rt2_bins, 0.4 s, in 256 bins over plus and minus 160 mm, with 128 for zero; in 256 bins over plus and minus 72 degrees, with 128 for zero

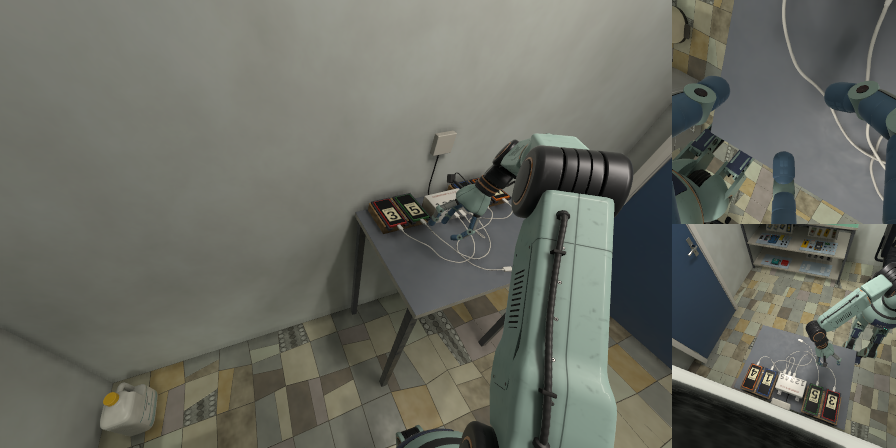R 483 -317 144, 10 44 -89, -20 -87 -45, 70, tips 0 -49 147, 34 20 147, -34 20 147. Base. Camera 50 184 713, 68 -23 -70, -32 -95 0

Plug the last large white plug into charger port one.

0 112 105 130 125 128 185 191 128 140 128 120 124 128 136 124 128 128 128 128
